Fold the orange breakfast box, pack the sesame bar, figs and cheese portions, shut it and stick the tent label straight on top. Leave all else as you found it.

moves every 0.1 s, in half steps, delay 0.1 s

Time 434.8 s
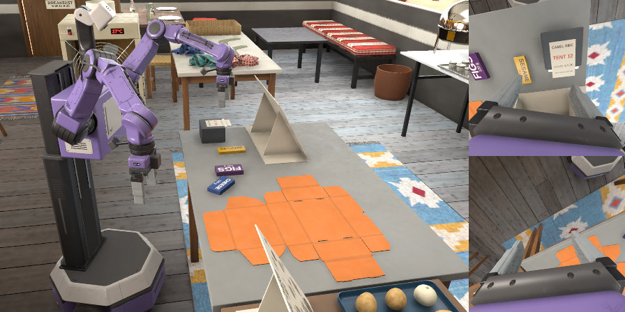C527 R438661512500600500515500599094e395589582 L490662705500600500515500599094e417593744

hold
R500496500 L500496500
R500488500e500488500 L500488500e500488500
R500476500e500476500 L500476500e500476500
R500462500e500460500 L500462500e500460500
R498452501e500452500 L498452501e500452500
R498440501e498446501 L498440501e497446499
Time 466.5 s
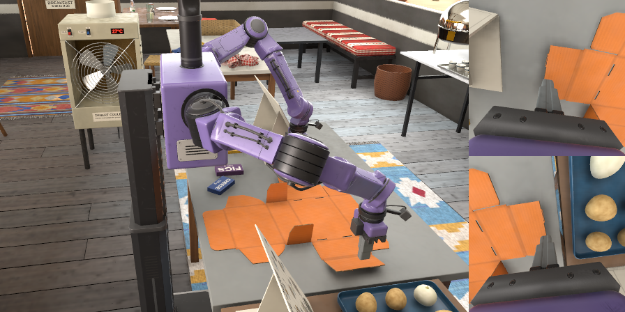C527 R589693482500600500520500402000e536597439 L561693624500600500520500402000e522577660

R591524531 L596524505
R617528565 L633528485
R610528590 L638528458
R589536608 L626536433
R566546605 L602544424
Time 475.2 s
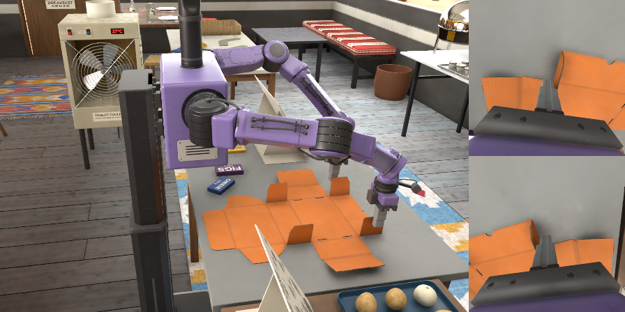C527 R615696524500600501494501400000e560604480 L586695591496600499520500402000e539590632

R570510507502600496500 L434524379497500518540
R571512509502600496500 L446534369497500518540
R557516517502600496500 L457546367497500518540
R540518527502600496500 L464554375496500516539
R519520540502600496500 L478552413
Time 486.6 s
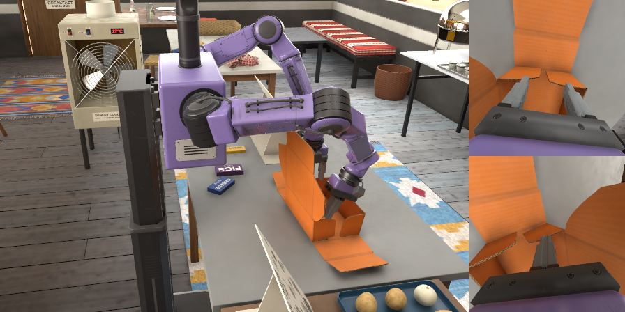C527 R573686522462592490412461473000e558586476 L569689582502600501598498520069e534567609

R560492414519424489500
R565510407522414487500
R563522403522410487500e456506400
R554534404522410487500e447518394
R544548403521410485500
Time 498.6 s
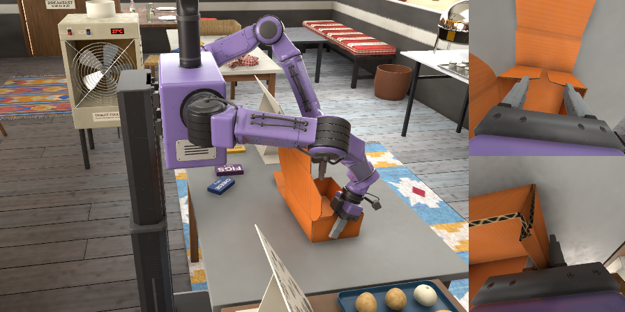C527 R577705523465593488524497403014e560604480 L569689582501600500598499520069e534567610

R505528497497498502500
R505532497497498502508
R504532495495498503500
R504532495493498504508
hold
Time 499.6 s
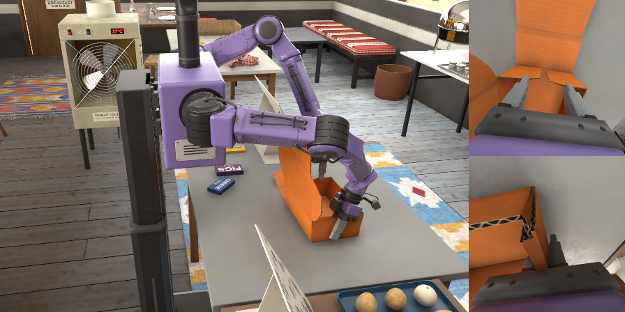C527 R577706523468594486525494403016e560604481 L569689582501600500598499520069e535567610

hold
R501528495494496506508
hold
hold
hold
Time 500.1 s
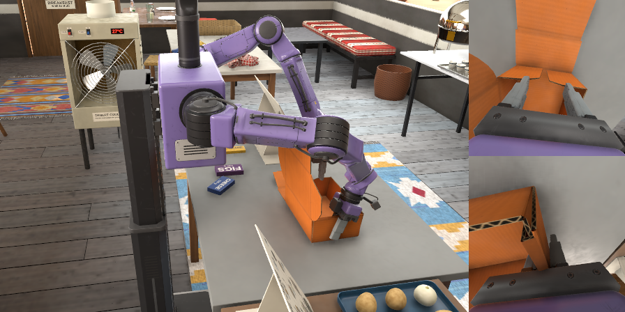C527 R577707523468594486525494403016e560604481 L569689582501600500598499520068e534568611

hold
hold
R504526491487494506511
R504526488480492502517
R504526488479492504500
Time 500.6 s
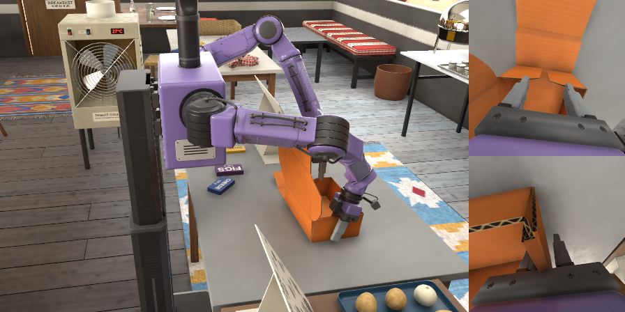C527 R578707522470593481526489404033e560604483 L569689582501600500598499520068e535568611

R504526491483492506500
R501526495488494507500
hold
R499522503499500510500
R499516505503502510500
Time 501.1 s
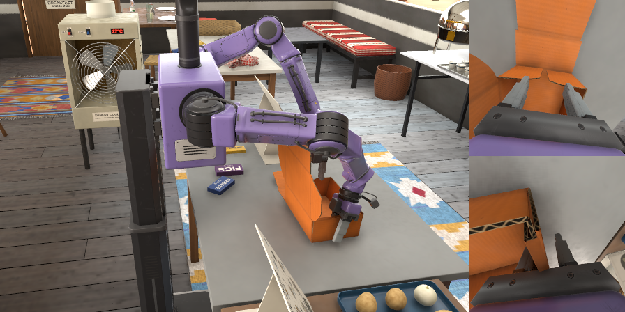C527 R578707521471593476528484405033e560603485 L569689582501600500598499520068e535568611

R499516505503502510500
R499516503501500509500
hold
hold
L504500521498518501460
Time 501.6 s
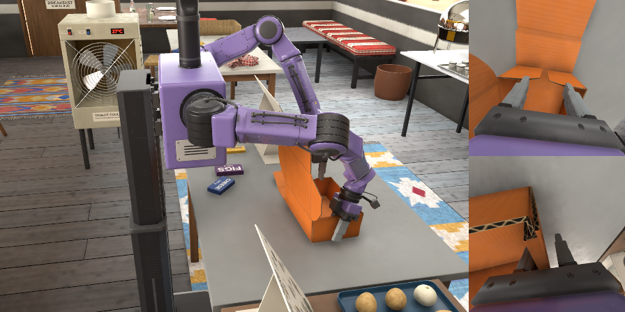C527 R578706522469593479528487405033e560603484 L569689582501600500598499520068e534568611

L498480543499536503460
L492472572498560501460
L486482588500576500472
L483502599500586500500
L483516599501588502500
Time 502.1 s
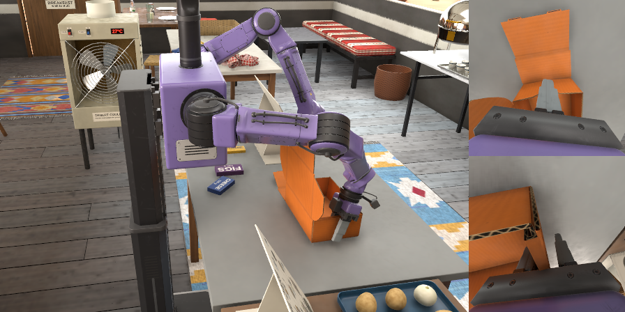C527 R578706522469593479528487405033e560603483 L565685598501600500597499475000e531563627

L482532597501588502500
L478544595501590502500
L476552592501590502500e473520587
L479554592500590500500
L478554591500588500500
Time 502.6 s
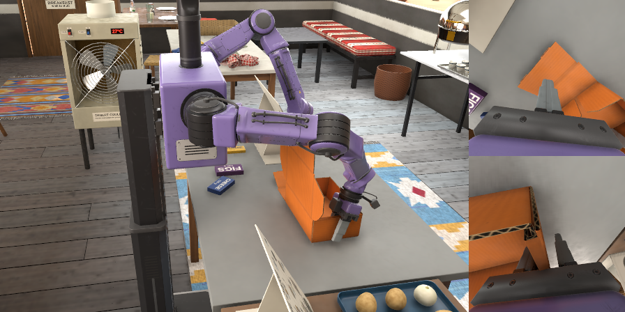C527 R578706522470593479528487405033e560603483 L559693619500600500559500419000e527570649

L480550587500584500500
L488536561501558502500
hold
hold
L508506502502500499500
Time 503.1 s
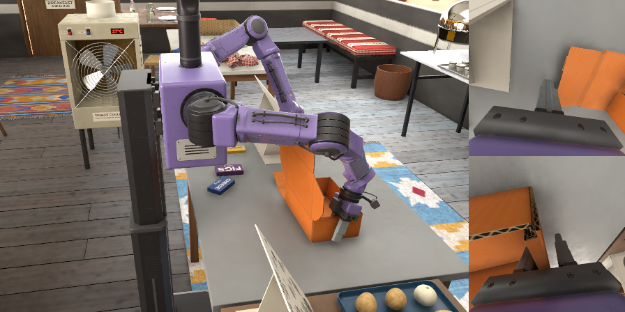C527 R578706522469593479528487405033e560603483 L555699631500600500523500403000e522576659

hold
hold
hold
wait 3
L513506502
hold
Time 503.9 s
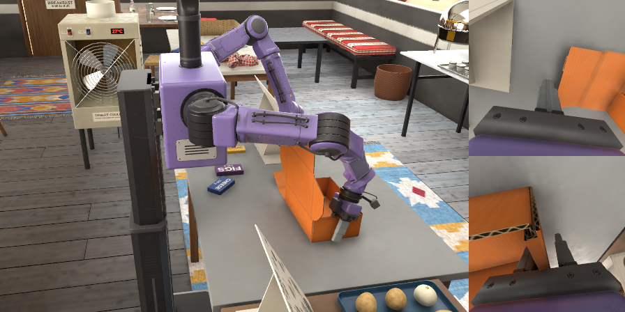C527 R578706522470593479528487405033e560603483 L555699631501600500523500403000e522576659

hold
hold
L516532495501502502500
L521556488
L518564484500504500500
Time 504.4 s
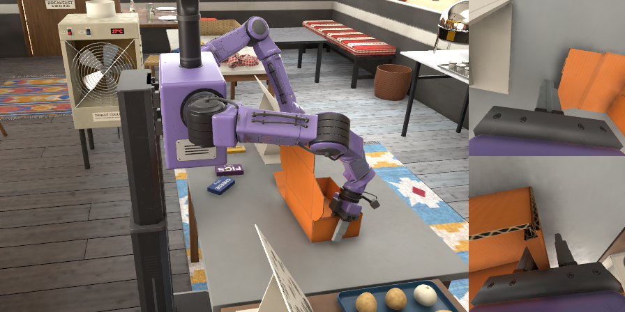C527 R578706522469593479528487405033e560603483 L556703630500600500523500403000e525579657

L517548485
L512528488
L513510487498500501500
L512488486495500499500
L514468485487500498500
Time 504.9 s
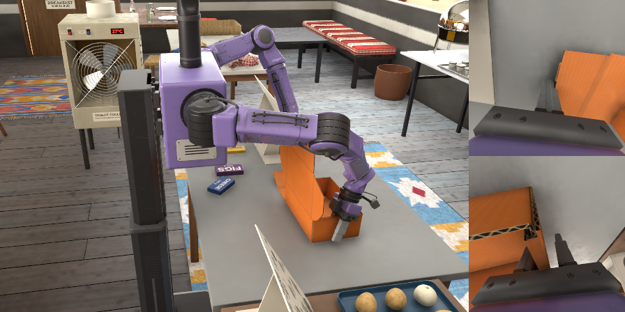C527 R578706522470593479528487405033e560603483 L557708627500600499522499402000e528583655

L513450476478500495500
L515438467468500494500
L519426446454500490500
L524416427444500489520
L527418418453500491500
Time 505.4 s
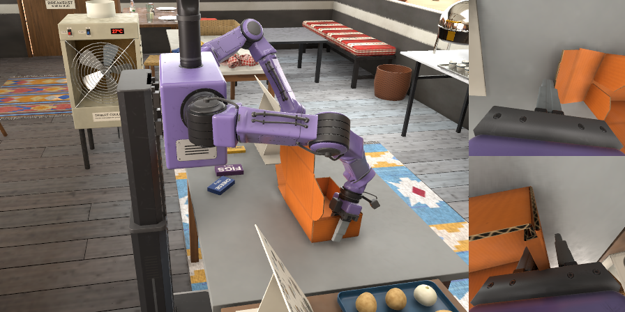C527 R578706522470593479528487405033e560603483 L559693617507596472521472406012e515581669

L526428416468500494534
L529450412485500498500e501474490
L528468408493500500524e525470468
L529494405
L529510410
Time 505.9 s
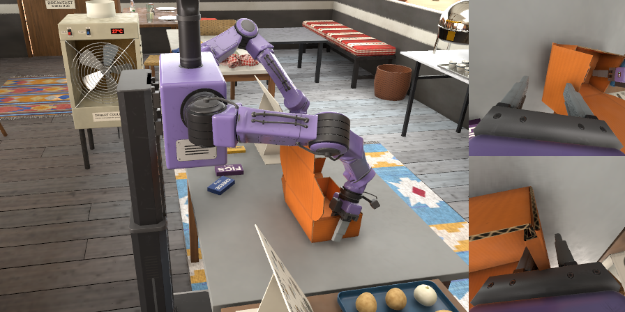C527 R578706522469593479528487405033e560603483 L564681598510591459520458412070e517580666

L522516435
hold
hold
hold
L513522471500502500506
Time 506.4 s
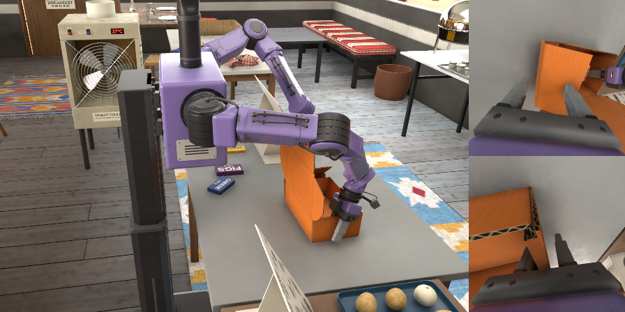C527 R578706522470593479528487405033e560603483 L566682589510590459520457412070e522580661

L520538444501502502508
L523552434505502501500
L521554450511500503500
L515550470516500507500
L510546482517500513490
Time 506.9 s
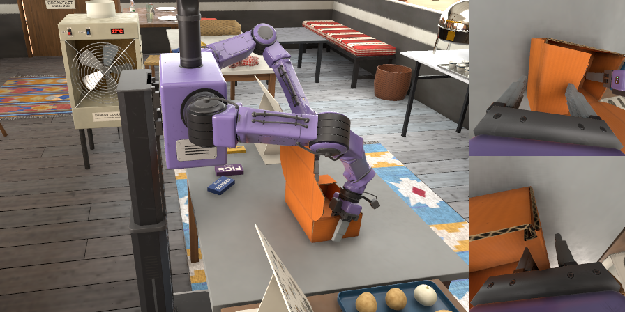C527 R578706522470593479528487405033e560603483 L568691579508593463520462410078e532583647

L506546491522502522500
L502550496525502529496
L500554500526504536500
L495554503526504538493
L494548506523506538500
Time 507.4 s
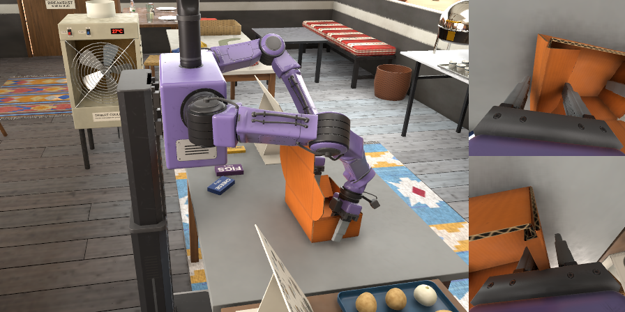C527 R578706522470593479528487405033e560603483 L567700578486597480525484404058e539592636

L491536508519506535490
L491524512515506528500
L491514517512506523482
L495508522510506517500
L497504523510506513490
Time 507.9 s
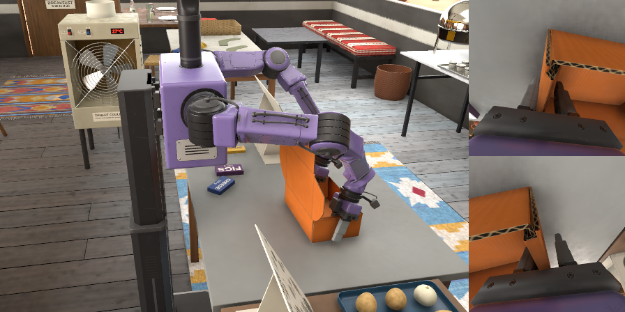C527 R578706522470593479528487405033e560603484 L564705581466593491522499402031e541599629

L499510522514506508490
L501516518519508507493
L502522515518506506500
L503524510
L505528504509504504500
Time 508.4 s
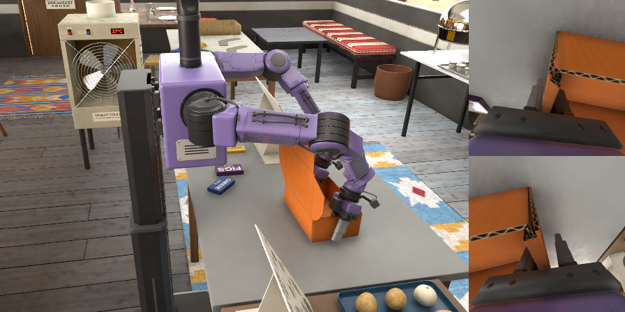C527 R578706522469593478528487405033e560603484 L563705584462593501519509402019e541600625

L504530502
L505528501
L504526500500502504500
L503516498495500503500
L503506493489496505500
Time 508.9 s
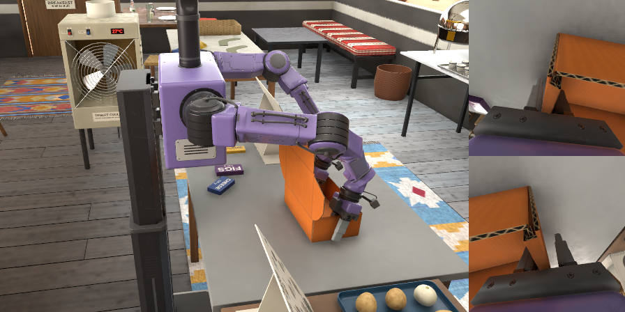C527 R577706522469593478528487405033e560603484 L563706584464593502519509402019e541600624

R503518498 L503504493489496505496
L504504495493498504490
hold
L504508500503502505493
L504508500505502504493
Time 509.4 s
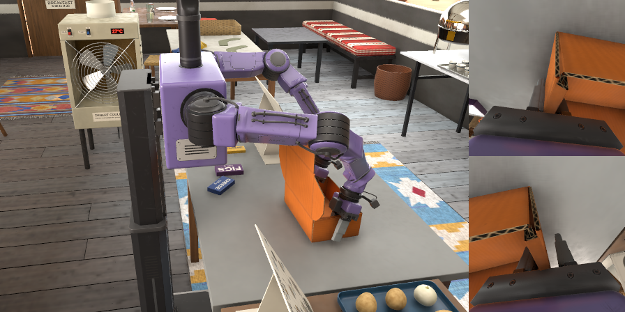C527 R578706522469593478528487405033e560603484 L563705583464593495521503402014e541600628

L504508500505502504493
hold
L503508501505504504500
hold
L503508501505504504508
L502510503
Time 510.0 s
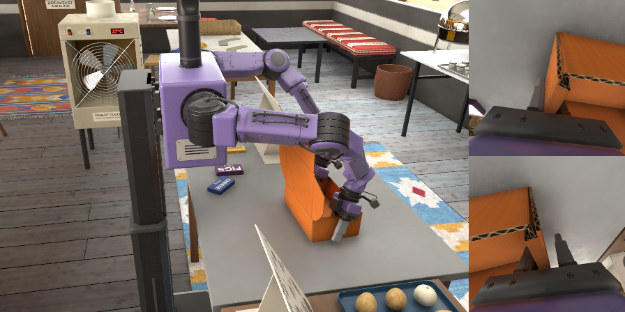C527 R578706522469593478528487405033e560603484 L563705583464593494522502402013e541600628

L502512503505504504508
L502516503
L502520503502504503508
L502524503
L502528503
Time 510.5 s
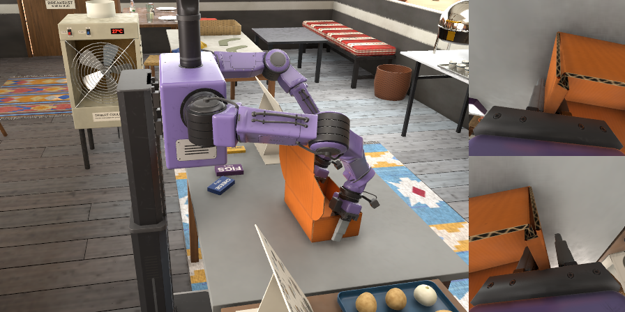C527 R578706522469593478528487405033e560603484 L563706583464593495521504402015e541600627

L502530503505504504500
L501530506506504506508
hold
L500528504504504507508
L500526504504504507500
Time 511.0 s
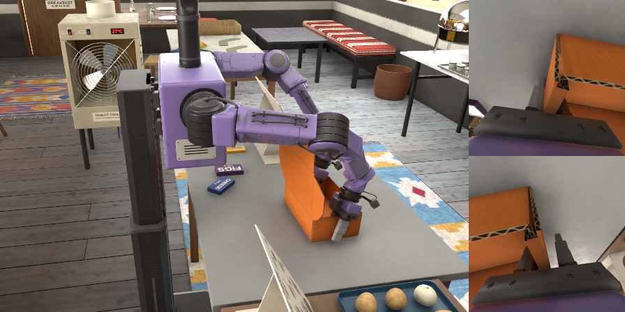C527 R578706522469593478528487405033e560603484 L563706584465594497521505402016e541600626

L500526507507504508511
L499526510512508509500
L497524511516508511506
L497522511517508513500
L498522508514506512500
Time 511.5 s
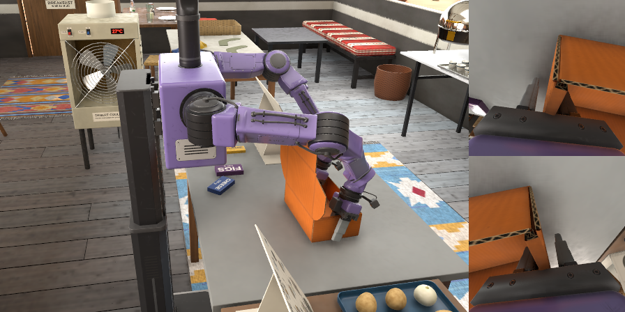C527 R577706522469593478528487405033e560603484 L563707585464593505518512402033e542600623

hold
L500522500503504510500
L501518497498502508500
L500514493492500507500
hold
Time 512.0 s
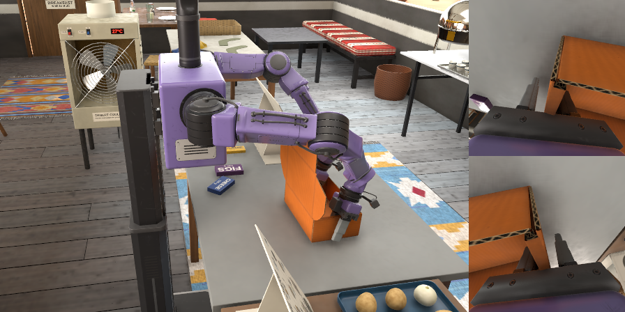C527 R577706522469593478528487405033e560603484 L563707586464593508517515403033e542600622

hold
hold
R502476496 L501474497
R502434496 L501432497
R503396498e489414455 L504394500e486400534
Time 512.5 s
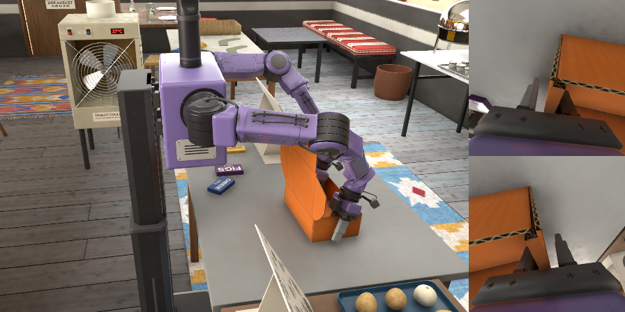C527 R577704522468592478528487405033e560600483 L563704585462592505517513402033e541596624

R502384499 L502382503
R501388486 L502386522502496499500
R506402464 L508398549503490493500
R512428423 L515422591507482489500
R518454379e451456396 L519444636513476483500
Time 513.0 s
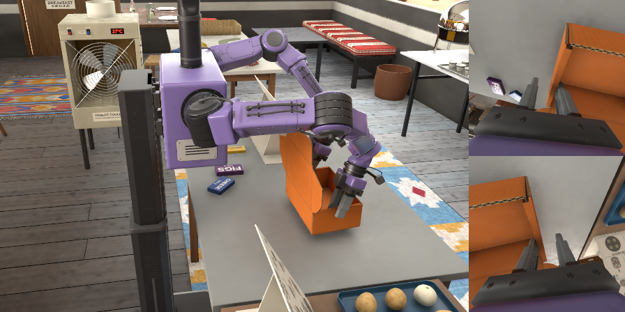C527 R577679520467593481527490404040e557585474 L563679587464593502521511403040e536578633

R504504502500500500500 L504504500500500500500
R506498499
L502496503504498500505
hold
hold
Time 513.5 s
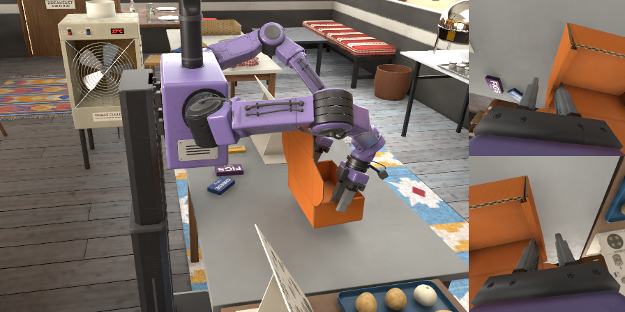C527 R577678521467593484525492403034e556585473 L564677587465594499522508403043e536578633

L505506504503500501500
L508506505
hold
hold
hold
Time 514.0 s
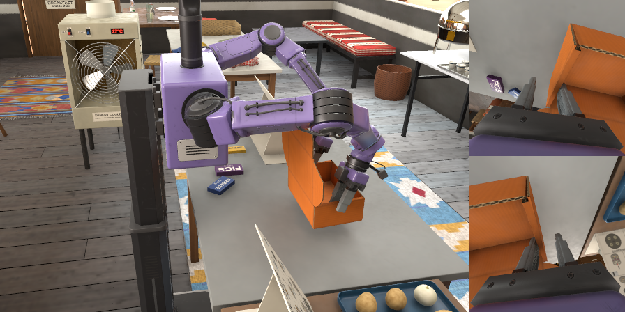C527 R577678521467593483525492404034e557585474 L564677587465594500522508403043e537578633

R505514497 L503516505502500499495
R505526497 L503528505
R505540497 L503544505
R506546494 L506550506
R506548494 L506554506
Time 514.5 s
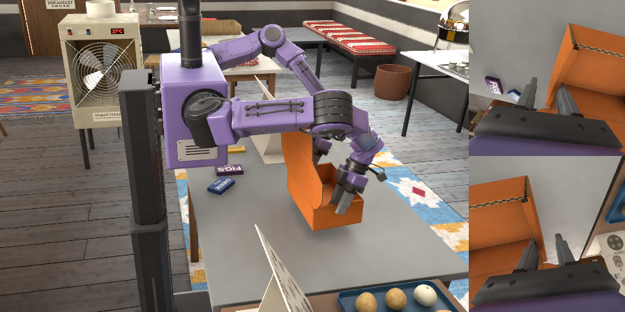C527 R577682521467593483525492404034e557588475 L564681587465594500522508403040e538582632

R506544494 L504550507
R506540494 L504544507
R507534496 L505536509
R507526496 L505530509
R506520494 L505522509
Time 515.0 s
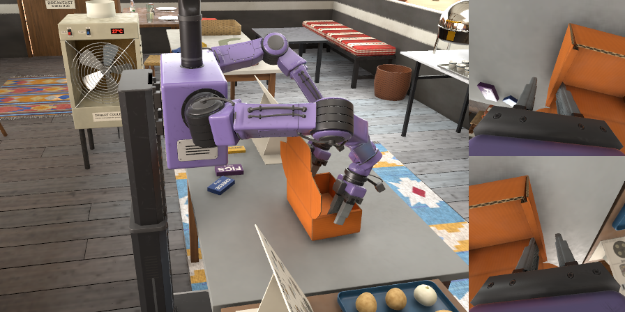C527 R577690521467593484525492404035e559592477 L564690587465594500522508403040e539587631

L506516506
hold
hold
R506508494497498499529 L504506507503500501525
hold
